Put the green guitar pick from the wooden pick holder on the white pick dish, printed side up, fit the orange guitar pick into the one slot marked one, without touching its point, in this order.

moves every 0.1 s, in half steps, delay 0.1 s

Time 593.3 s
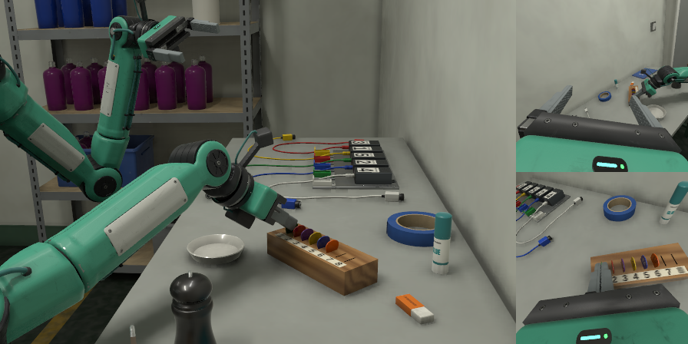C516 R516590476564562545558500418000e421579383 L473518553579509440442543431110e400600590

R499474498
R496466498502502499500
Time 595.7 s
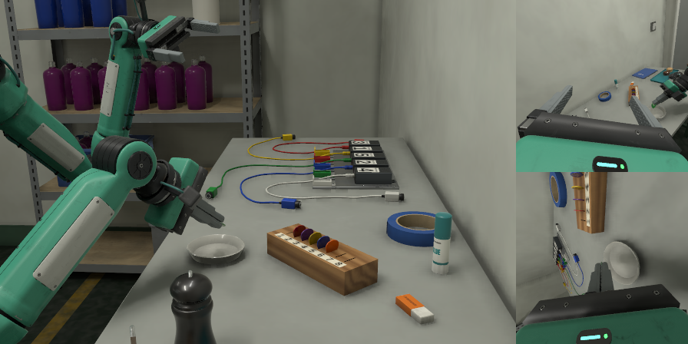C516 R484589476556565552460576449000e399606394 L473518553579509440442543431110e400600590

R495518499510508508500
R497510499
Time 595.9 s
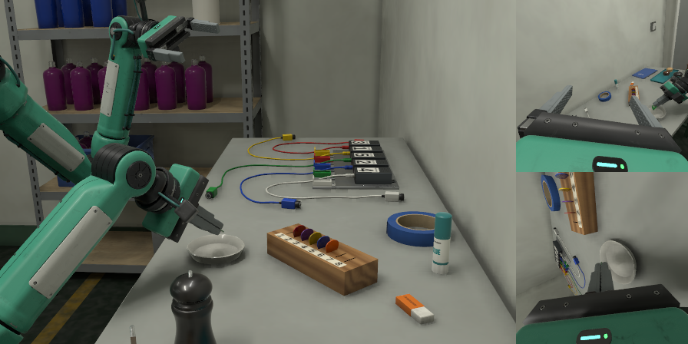C516 R484592476555564553454576455000e396608396 L473518553579509440442543431110e400600590

hold
hold
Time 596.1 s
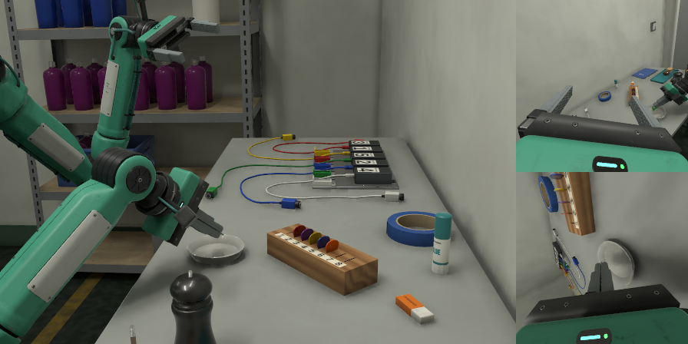C516 R484593476555564553454577455000e395609396 L473518553579509440442543431110e400600590

hold
R499512498
R501524497
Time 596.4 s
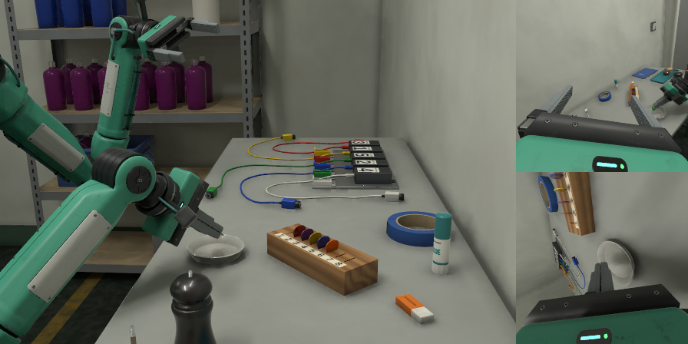C516 R484593476555564553454577455000e395609396 L473518553579509440442543431110e400600590

R501528497
R498522497
